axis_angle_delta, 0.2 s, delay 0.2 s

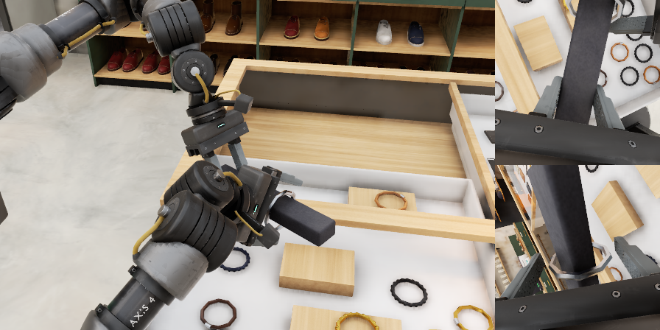R 581 269 248, 49 64 -59, -29 -52 -81, 98. L 485 332 252, 39 -27 -88, -57 -82 0, 43. Camera 643 -382 788, -15 81 -56, 98 18 -1

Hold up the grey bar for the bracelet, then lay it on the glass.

right position: -2.4 -3.1 2.9
left position: 0.1 0.2 0.0; rotation: -0.50 -0.66 0.55 0.9; gripper: 3.3
